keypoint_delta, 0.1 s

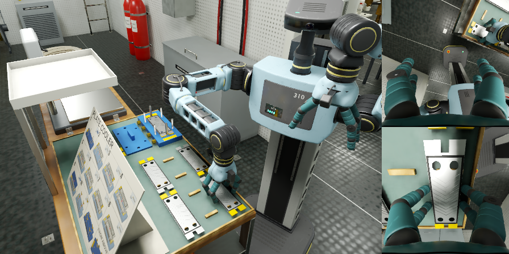R 89 680 617, 0 100 0, 86 0 51, 55, tips 19 -35 131, 19 36 131, -19 36 131, -19 -35 131. L 306 369 521, 0 100 0, -77 0 63, 112, tips 19 66 131, 19 -66 131, -19 -66 131, -19 66 131. Base. Camera 710, -1 56 83, 100 2 0

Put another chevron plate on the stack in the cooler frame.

R500500500516500510483500490t500512498i500481497m500481497r500518497 L500500500500500500500500500 B500500500
